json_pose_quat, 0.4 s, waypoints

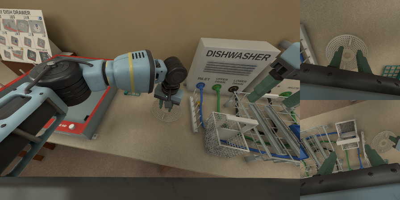R 366 -305 310, 1 1 -100, 17 99 1, 74. L 489 -74 102, 1 1 -100, 41 91 1, 35. Base. Camera 201 0 500, 65 0 -76, 0 -100 0
{"right": {"position": [0.366, -0.305, 0.310], "rotation": [0.003, 0.085, 0.996, 0.006], "gripper": 0.074}, "left": {"position": [0.489, -0.074, 0.102], "rotation": [0.004, 0.209, 0.978, 0.006], "gripper": 0.035}, "base": [0.000, 0.000, 0.000]}

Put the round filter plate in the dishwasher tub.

{"left": {"position": [0.492, -0.073, 0.017], "rotation": [0.003, 0.208, 0.978, 0.006]}}
